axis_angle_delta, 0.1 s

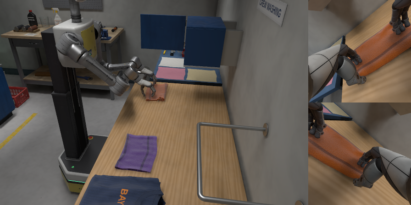R 505 135 829, 11 1 -99, 99 8 11, 49, tips 13 18 134, 24 83 135, 6 84 135, -11 84 131. L 485 322 830, 11 1 -99, -99 -5 -11, 49, tips 13 -18 134, 24 -84 136, 6 -83 135, -11 -84 132. Base. Camera 802 -1524 1749, -13 85 -51, 99 15 1

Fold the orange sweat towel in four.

right position: 0.0 0.0 -0.9; gripper: 4.9; thumb: 0.0 0.0 0.0; index: 0.0 -0.1 0.0; middle: 0.0 0.0 0.0; ring: 0.0 0.0 0.0
left position: 0.0 0.0 -0.9; thumb: 0.0 0.0 0.0; index: 0.0 0.1 -0.1; middle: 0.0 0.1 0.0; ring: 0.0 0.0 0.0
base: 0.0 0.0 0.0
